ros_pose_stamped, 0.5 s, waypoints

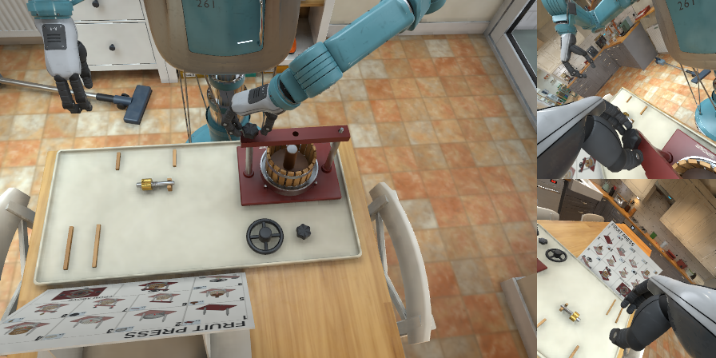R 422 -268 289, 0 0 -100, 100 0 0, 39, tips 15 20 124, 22 74 126, 4 73 125. L 460 40 210, 1 1 -100, 18 98 2, 38, tips 15 -20 124, 21 -73 125, 4 -73 125. Base. Camera 932 -12 860, -47 10 -88, 10 99 6
right_pose: {position: {x: 0.4223, y: -0.2683, z: 0.2892}, orientation: {x: -0.709, y: -0.706, z: 0.000, w: 0.000}}
right_gripper: {position: 0.0387}
right_thumb: {thumb_x: 0.0153, thumb_y: 0.0200, thumb_z: 0.1240}
right_index: {index_x: 0.0215, index_y: 0.0740, index_z: 0.1256}
right_middle: {middle_x: 0.0044, middle_y: 0.0735, middle_z: 0.1252}
left_pose: {position: {x: 0.4603, y: 0.0401, z: 0.2101}, orientation: {x: 0.092, y: 0.996, z: 0.007, w: 0.002}}
left_gripper: {position: 0.0382}
left_thumb: {thumb_x: 0.0148, thumb_y: -0.0198, thumb_z: 0.1239}
left_index: {index_x: 0.0215, index_y: -0.0730, index_z: 0.1253}
left_middle: {middle_x: 0.0038, middle_y: -0.0730, middle_z: 0.1252}
base: {forward: 0.0000, left: 0.0000, turn_left: 0.000}

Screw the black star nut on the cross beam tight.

right_pose: {position: {x: 0.4227, y: -0.2685, z: 0.2892}, orientation: {x: -0.709, y: -0.705, z: 0.000, w: 0.000}}
right_gripper: {position: 0.0391}
right_thumb: {thumb_x: 0.0153, thumb_y: 0.0195, thumb_z: 0.1240}
right_index: {index_x: 0.0215, index_y: 0.0742, index_z: 0.1256}
right_middle: {middle_x: 0.0035, middle_y: 0.0738, middle_z: 0.1252}
left_pose: {position: {x: 0.4593, y: 0.0378, z: 0.2101}, orientation: {x: -0.243, y: 0.970, z: 0.000, w: -0.002}}
left_thumb: {thumb_x: 0.0143, thumb_y: -0.0191, thumb_z: 0.1239}
left_index: {index_x: 0.0215, index_y: -0.0736, index_z: 0.1253}
left_middle: {middle_x: 0.0039, middle_y: -0.0731, middle_z: 0.1252}
base: {forward: -0.0002, left: 0.0007, turn_left: 0.000}
